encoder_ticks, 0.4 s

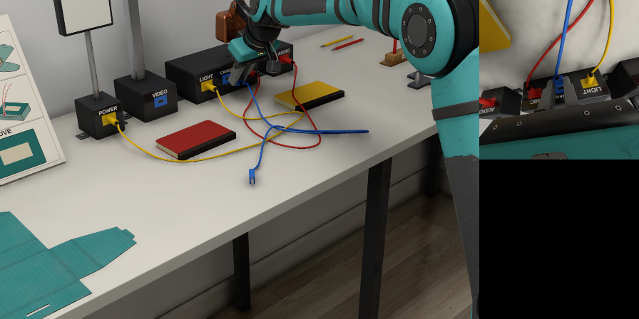R joints 14 23 83 15 44 -26, 974 -181 52, 54 5 -84, -8 100 1, 17. Camera -158 626 600, 72 -51 -48, -59 -80 -3
2203,2307,2992,2217,2547,1753,17

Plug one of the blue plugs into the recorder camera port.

2198,2330,2957,2211,2555,1763,8
